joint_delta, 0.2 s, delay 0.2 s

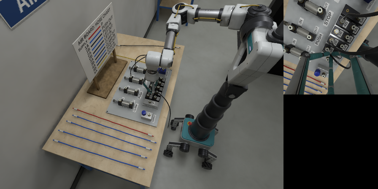R joints 80 15 -100 108 77 -81 -83, 466 81 956, 0 0 -100, -100 3 0, 6, tips 0 -10 199, 7 5 199, -8 6 199. Torso joints 493. Base. Camera 331 692 1841, 17 -53 -83, -95 -30 -1

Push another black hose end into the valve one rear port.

R491495494493489506502494t500506498i493495497m508495497
